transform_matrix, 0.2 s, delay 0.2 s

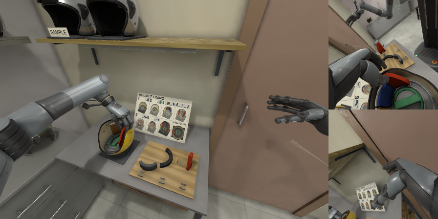R 476 -395 383, 46 86 -23, 89 -45 10, 96, tips 17 -13 122, 29 106 123, 6 107 125, -18 107 121. L 612 196 190, -8 -8 -99, 35 93 -10, 24, tips 17 -29 123, 25 -68 125, 6 -72 126, -13 -40 67. Base. Camera 139 -3 613, 83 -2 -55, -2 -100 0
right matrix: 0.018 0.888 0.460 0.476 0.254 -0.449 0.857 -0.395 0.967 0.102 -0.234 0.383; gripper: 0.096; thumb: 0.017 -0.013 0.122; index: 0.029 0.106 0.123; middle: 0.006 0.107 0.125; ring: -0.018 0.107 0.121
left matrix: -0.935 0.346 -0.077 0.612 0.351 0.933 -0.081 0.196 0.044 -0.103 -0.994 0.190; gripper: 0.024; thumb: 0.017 -0.029 0.123; index: 0.025 -0.068 0.125; middle: 0.006 -0.072 0.126; ring: -0.013 -0.040 0.067
base: 0.000 0.000 0.000

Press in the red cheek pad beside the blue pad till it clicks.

right matrix: 0.018 0.888 0.460 0.478 0.255 -0.449 0.857 -0.393 0.967 0.102 -0.234 0.383
left matrix: -0.918 0.394 -0.050 0.610 0.397 0.914 -0.085 0.200 0.013 -0.098 -0.995 0.196; gripper: 0.019; thumb: 0.016 -0.029 0.123; index: 0.025 -0.065 0.125; middle: 0.006 -0.064 0.124
